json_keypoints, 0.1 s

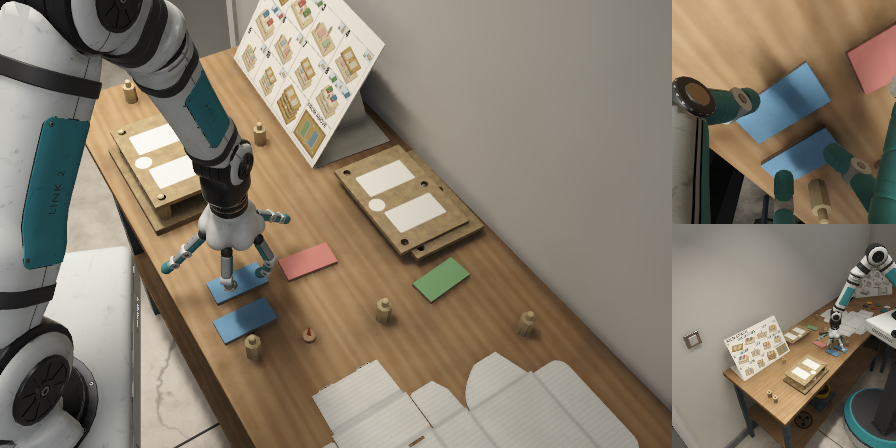R 294 342 71, 0 0 -100, 33 -94 0, 69, tips 0 -43 146, 113 -37 129, 25 34 146, -25 35 146, -112 -36 130. Base. Camera 306 -334 984, 15 62 -77, 98 -19 4
{"arm": {"points": [294.0, 342.2, 191.1, 279.1, 383.9, 71.0, 309.0, 299.6, 71.3], "thumb": [0.0, -42.7, 146.3], "index": [112.7, -36.7, 129.2], "middle": [25.5, 34.2, 146.2], "ring": [-25.2, 34.6, 146.5], "little": [-111.5, -36.3, 130.4]}, "base": [0.0, 0.0, 0.000]}

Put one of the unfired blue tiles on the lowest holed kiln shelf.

{"arm": {"points": [293.1, 341.3, 178.4, 278.2, 384.3, 58.6, 308.3, 299.3, 58.3], "index": [113.1, -36.3, 128.6], "middle": [25.9, 34.8, 146.4], "ring": [-25.3, 35.2, 146.6], "little": [-114.0, -36.9, 127.8]}, "base": [-0.1, 0.1, 0.000]}
